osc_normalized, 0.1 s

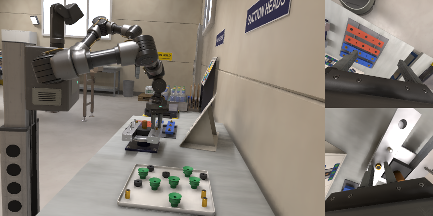R 538 -47 111, 0 0 -100, -90 -44 0, 27. L 463 433 325, 0 0 -100, 0 100 0, 110. Base. Camera 328 -1397 450, 17 97 -18, 98 -16 7

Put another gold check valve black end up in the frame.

[-0.033, -0.105, 0.063, -0.001, -0.002, 0.006, 0.51, 0.000, 0.000, 0.000, 0.000, 0.000, 0.000, -1.00, 0.000, 0.000, 0.000]
